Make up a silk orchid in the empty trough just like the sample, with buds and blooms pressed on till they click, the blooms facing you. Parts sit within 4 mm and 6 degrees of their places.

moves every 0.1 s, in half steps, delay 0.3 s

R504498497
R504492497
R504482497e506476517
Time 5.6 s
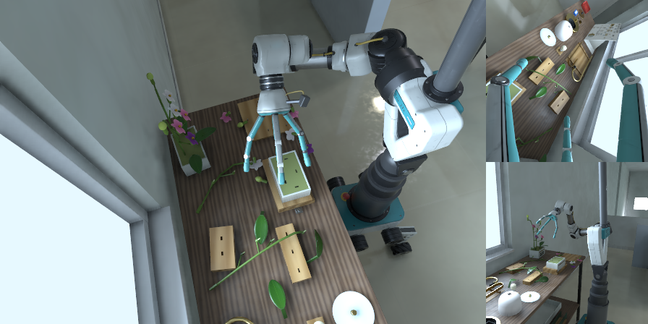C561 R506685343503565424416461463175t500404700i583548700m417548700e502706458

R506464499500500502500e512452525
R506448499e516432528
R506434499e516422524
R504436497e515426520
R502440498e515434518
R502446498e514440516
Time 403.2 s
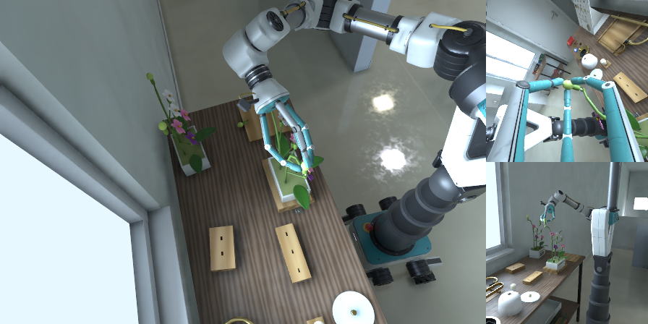C561 R520659333543541420480591536017t500486699i513508700m488508699e544658458

hold
R505502495
R505502495
hold
R506502497
hold
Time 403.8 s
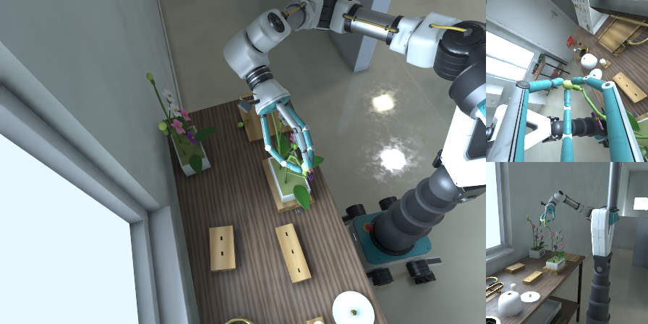C561 R520660333543542420479591536017t500486699i513508700m488508699e545658458

hold
hold
Rt501513496i480489492m517490493
R504500497
hold
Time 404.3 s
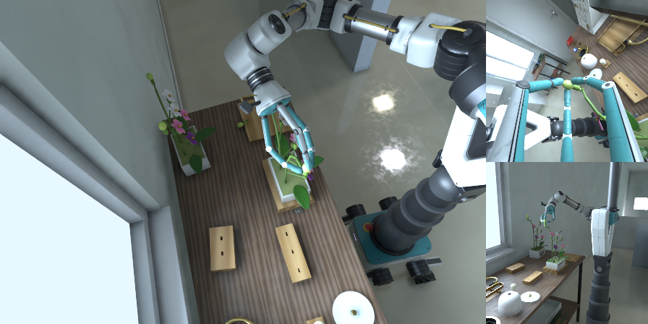C561 R521661333543542420479591536017t500486699i513508700m488508699e545658458

hold
R502500498
hold
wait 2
R504498497t500514495i481488492m517490493
R504500497502500498500
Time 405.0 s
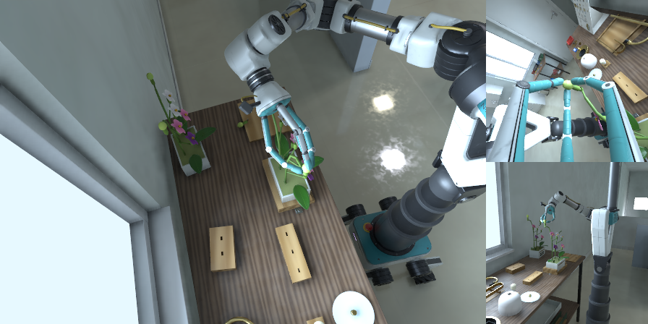C561 R521661333543542420479591536017t500486699i513509699m487508699e545658458

R504502497
R502504498
R502506498
R504506497
R504506497
R504506499
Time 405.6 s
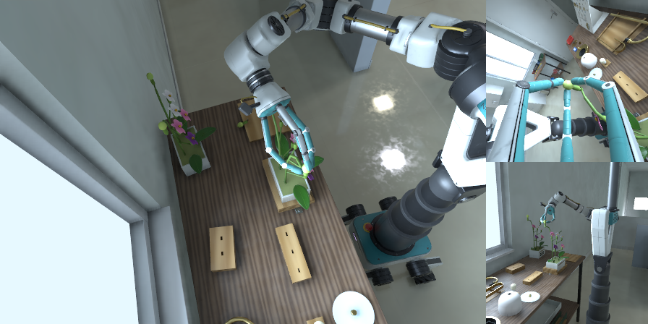C561 R521662333543542420480591537017t500486699i513509699m487508699e545658458

R504506499
R502508500t500516494i478487491m519489492
R502508498t500518493i476486489m522487490
Rt500521492i473485488m524487489
hold
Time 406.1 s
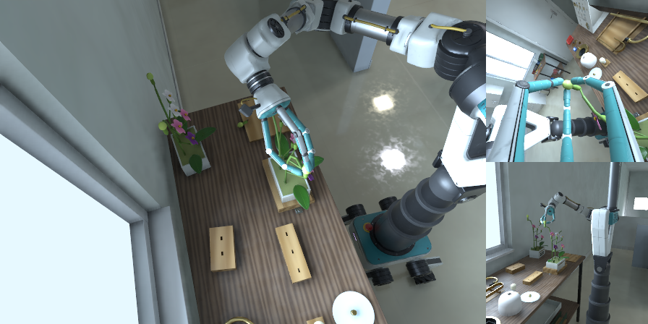C561 R521663333543542420480591537017t500485699i513508699m487507699e545659458

hold
R502500502
R500498502t500517495i480490492m518491493
Rt500506498i493496498m506497498
R502498500t500499500i501500500m499500500
Rt500499500
Rt500499500i501501500m499501500
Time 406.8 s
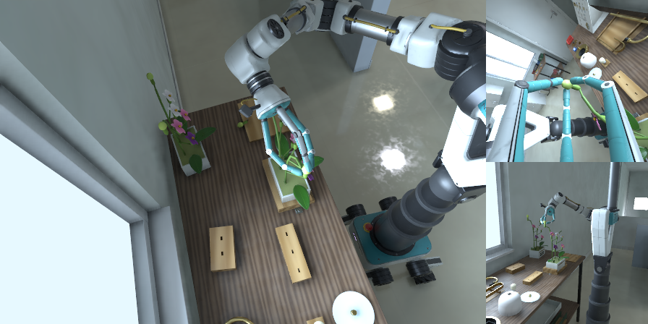C561 R521663333543542420480591536017t500484699i513506699m488506698e545659458

Rt500498500i501501500m498501500
Rt500495500i506504500m495503500
Rt500490500i508506500m492506501
Rt500493500m493506501
Rt500497500
R500496502m498502500
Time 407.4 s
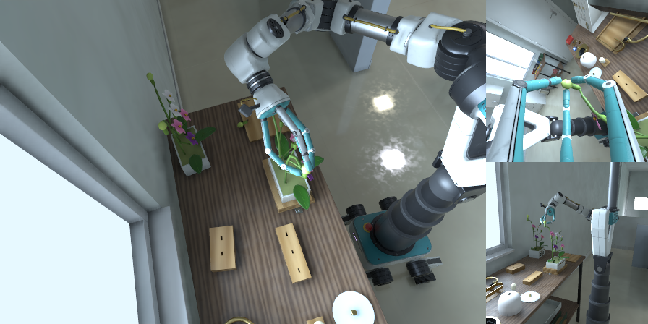C561 R520663333543542420480591537025t500479699i517508700m484508699e545659458

R492488517
R483478537i500501500
R475470550m499500500
R473470554
R478474546
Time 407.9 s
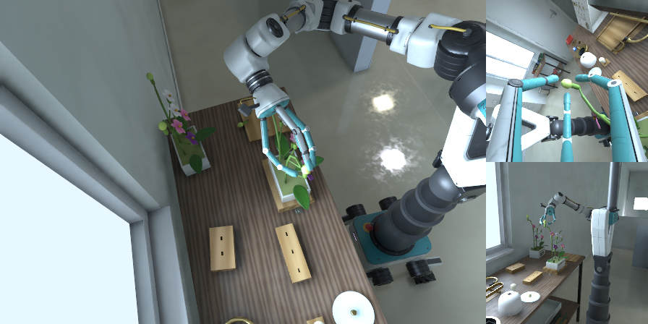C561 R520663334543542420480591537041t500473700i523513700m477514700e545659458

R484480533
R492486517500500502500
hold
hold
hold
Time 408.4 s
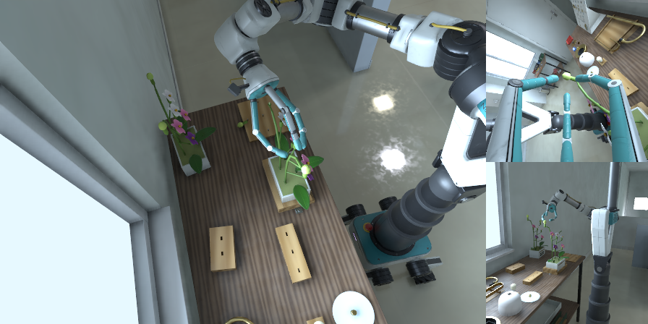C561 R515658344543542420480591537042t500473700i523514700m476514700e547657460

R484526531499486520500t500503500i497498500m503499500
R465554564500470542500t500505499i493496498m507496498
R450576588500458559500t500520494i475485491m525486491
R447582594499452561500t500503499i496498499m503498499
R449584596500448561500t500496502i506504503m494503503
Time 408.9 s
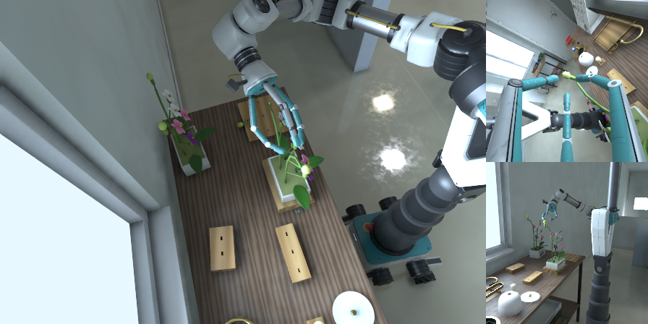C561 R513658346543543421477590536041t500473700i523513700m477513700e547657461

R449584598500446559500i514508505e488508486
R447584598500444557500
R449586596500440555500e488500486
R450588592501438552500e488482490
R450588590501436550500e489466493
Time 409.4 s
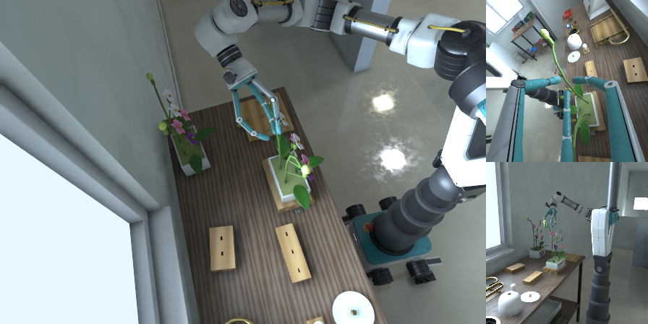C561 R502677367545561435432571519031t500478699i518511699m481511699e545660458

R452592588501434546500e487460492
R454598587502432544500e486480488
R457602583502430540500e486490484
R459606579503428538500e483500480
R458606577503426534500
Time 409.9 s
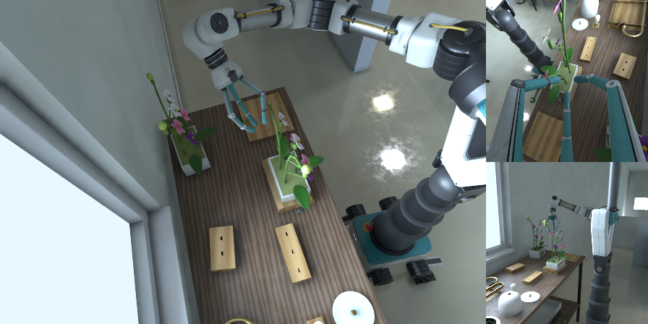C561 R491697388544577454410541482033t500477700i520512699m480511700e543656456

R458608577504424532500
R458610577504424528500
R460610576505424523500
R460608574507422519500
R462606574508422517500
